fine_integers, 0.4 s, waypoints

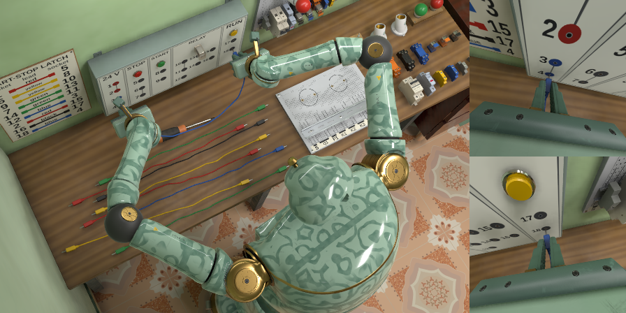R 634 -182 993, 67 -11 -73, -15 -99 1, 11. L 696 191 943, 68 -10 -73, -14 -99 1, 11. Base. Camera 17 493 2606, 21 -27 -94, -60 -79 10
63428,-18174,99272,28578,-2159,11209,1070,69614,19137,94259,28630,-1918,11337,1072,0,0,0

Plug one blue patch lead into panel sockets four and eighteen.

63945,-18252,99239,28584,-2172,11212,0,70207,19020,94209,28620,-1935,11366,0,-4,-3,-2
